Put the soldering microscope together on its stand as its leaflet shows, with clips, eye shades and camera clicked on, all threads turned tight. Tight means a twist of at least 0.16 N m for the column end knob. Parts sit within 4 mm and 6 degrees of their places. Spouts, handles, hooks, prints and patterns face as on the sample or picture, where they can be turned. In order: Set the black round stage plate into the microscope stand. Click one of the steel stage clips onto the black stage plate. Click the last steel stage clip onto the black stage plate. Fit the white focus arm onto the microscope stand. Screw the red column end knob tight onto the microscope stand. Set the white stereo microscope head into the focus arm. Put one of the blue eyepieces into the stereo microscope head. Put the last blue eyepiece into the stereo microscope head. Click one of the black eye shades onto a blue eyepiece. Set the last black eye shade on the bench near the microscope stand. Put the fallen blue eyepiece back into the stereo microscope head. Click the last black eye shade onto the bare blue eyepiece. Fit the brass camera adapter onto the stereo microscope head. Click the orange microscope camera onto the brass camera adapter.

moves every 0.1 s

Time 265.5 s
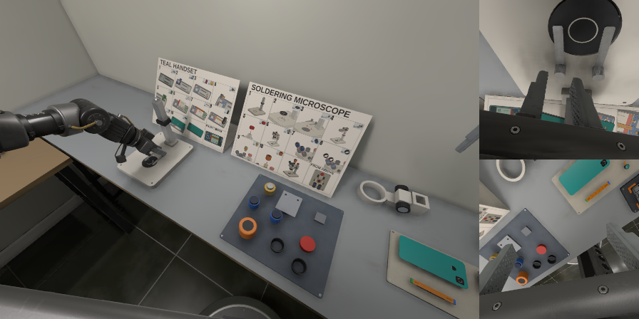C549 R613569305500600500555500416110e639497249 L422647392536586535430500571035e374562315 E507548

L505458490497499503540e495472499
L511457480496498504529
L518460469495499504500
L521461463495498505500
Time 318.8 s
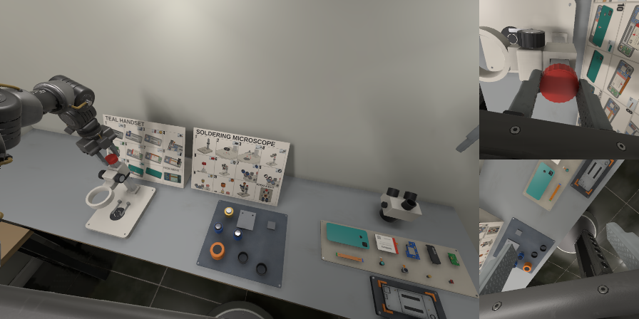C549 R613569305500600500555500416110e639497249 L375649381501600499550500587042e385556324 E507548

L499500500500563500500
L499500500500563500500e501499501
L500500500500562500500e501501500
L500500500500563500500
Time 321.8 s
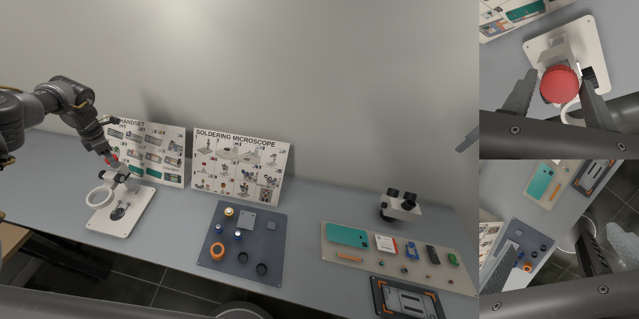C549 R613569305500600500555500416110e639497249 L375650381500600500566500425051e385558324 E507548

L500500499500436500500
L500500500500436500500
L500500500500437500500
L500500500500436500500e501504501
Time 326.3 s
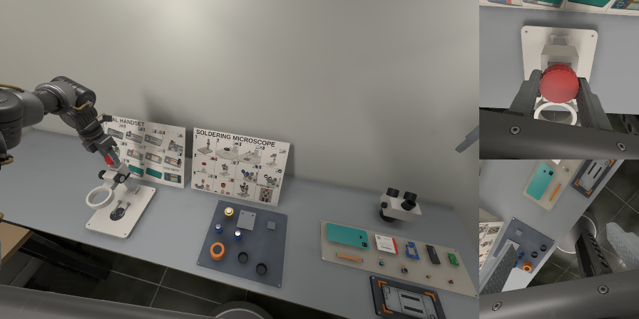C549 R613569305500600500555500416110e639497249 L375650381500600500592500460042e385556324 E507548

L500500500500498500500e500500500
hold
hold
hold
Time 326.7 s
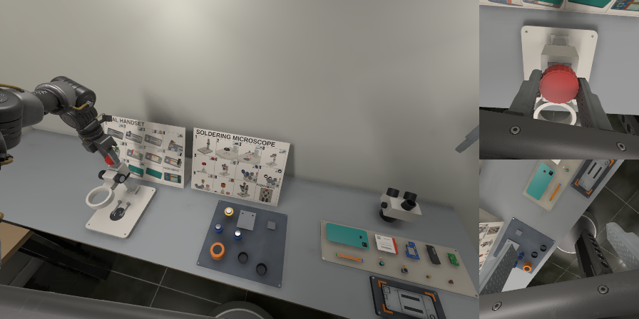C549 R613569305500600500555500416110e639497249 L375650381500600500592500461042e385556324 E507548

hold
L500500500500499500512
hold
hold
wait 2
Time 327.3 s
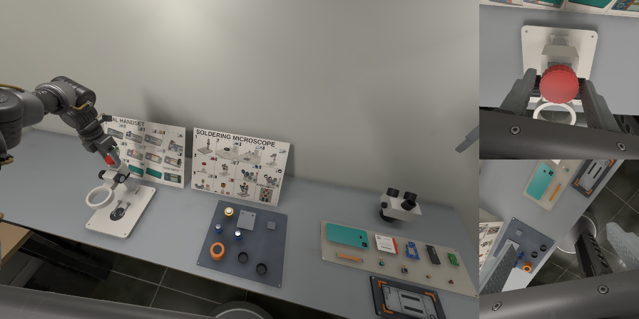C549 R613569305500600500555500416110e639497249 L375650381500600500592500462054e385556324 E507548

hold
L500489500
L501478499
L505467497502500499500
L512467493504501498500
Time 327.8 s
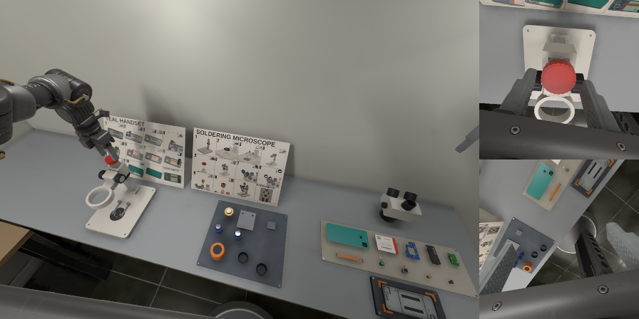C549 R613569305500600500555500416110e639497249 L376643381500600500592500462054e383552323 E507548

L525478485505501497500
L537495478505502497500
L545511473506502497500
L548519474507502496500
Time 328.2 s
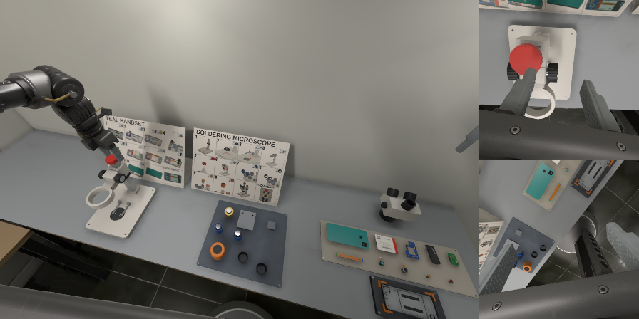C549 R613569305500600500555500416110e640497249 L387639374503600507592500460054e372548314 E507548

L550523472507502496500
L551523472506502496500
L549521472506502496500
L548518473506502496500e497511498
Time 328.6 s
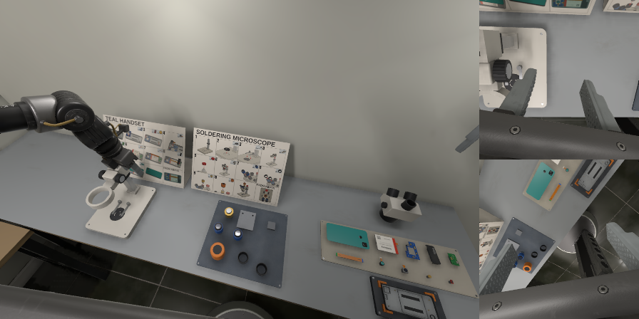C549 R613569305500600500555500416110e639497249 L406647364508598516591500458054e367553309 E507548

L541514476506502497500e498508499
L535510479505501497500e501506501
L527507484
L521505488
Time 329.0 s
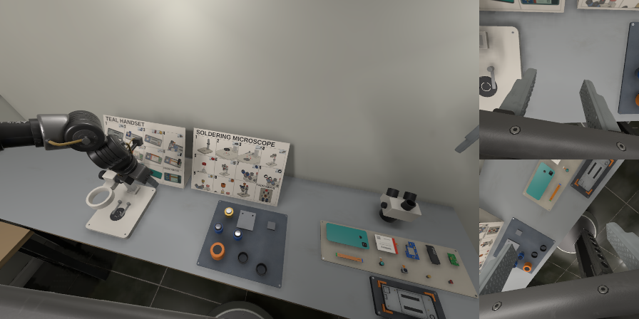C549 R613569305500600500555500416110e639497249 L420652356511597522590499456054e367556309 E507548

L512503494501501499500
hold
hold
hold
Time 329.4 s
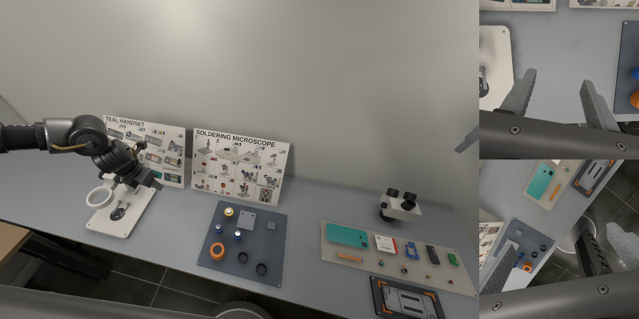C549 R613569305500600500555500416110e639497249 L423653354512596523590499456054e368557310 E507548

B500500498
B500500493
B500500485
B500500477
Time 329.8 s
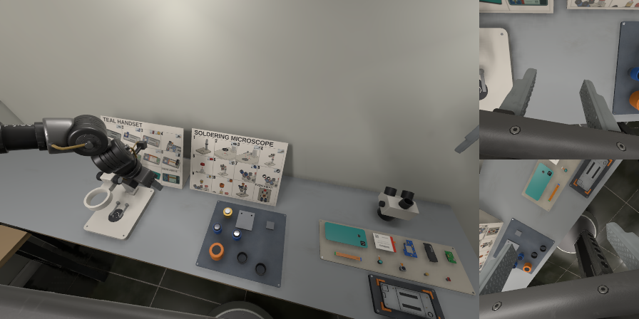C549 R613569305500600500555499416110e640497249 L423653354513596523590499456054e368557310 E507548

R502500499 B500500469
L502499500 B500500461
B500500454
B500500447
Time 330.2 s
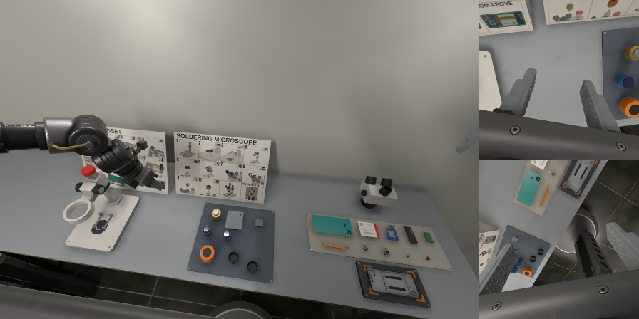C549 R613569304500600500555499416110e640498249 L423653354513596523590499456054e368557310 E507548

B500500442
R500500499 B500500435
L501500500 B500500429
R501500498 B500500425
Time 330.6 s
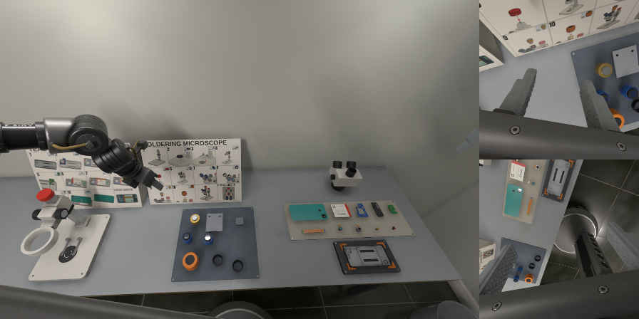C549 R613569304500600500555499416110e640498249 L423653354513597523590499456054e368557310 E507548

B500500421
B500500418
B500500414
B500500412
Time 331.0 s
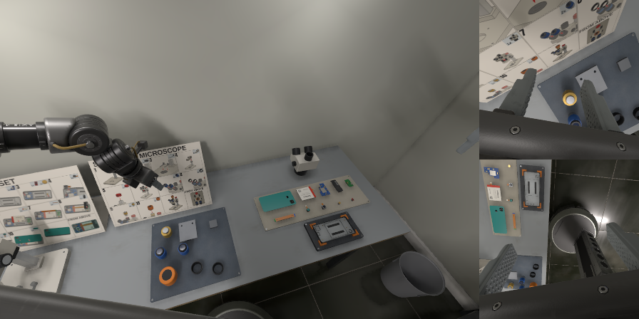C549 R613569304500600500555500416110e641498244 L423653354512597523590499456054e371557314 E507548

B500500412
B500500410
B500500411
B500500411
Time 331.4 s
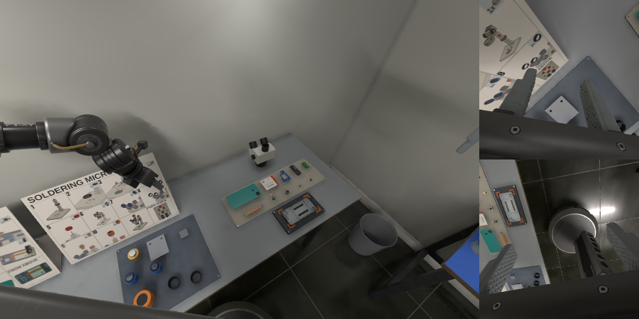C549 R613569304500600500555500416110e640498249 L423653354512597523590499456054e368557310 E507548

B500500414
B500500416
B500500419
B500500423
